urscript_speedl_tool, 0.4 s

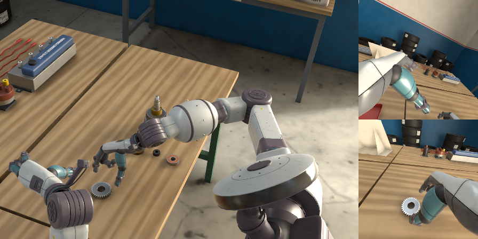R -172 1220 1179, -24 92 -32, -81 -1 59, 56, tips 22 6 153, 21 110 154, 9 55 93. L -285 899 892, 3 53 85, 98 15 -13, 119, tips 21 13 152, 30 -130 154, 6 -130 154. Camera 1293, 5 62 78, 100 -7 0

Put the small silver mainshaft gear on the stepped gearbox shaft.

speedl(in_tool([0.011, 0.003, 0.052, 0.00, 0.00, 0.00]), a=5) # right
rq_move(136) # right
set_thumb([0.000, 0.000, 0.000]) # right
set_index([0.000, 0.000, 0.000]) # right
set_middle([0.000, 0.000, 0.000]) # right
speedl(in_tool([0.000, 0.000, 0.000, 0.00, 0.00, 0.00]), a=5) # left
rq_move(0) # left
set_thumb([0.000, 0.000, 0.000]) # left
set_index([0.000, 0.000, 0.000]) # left
set_middle([0.000, 0.000, 0.000]) # left
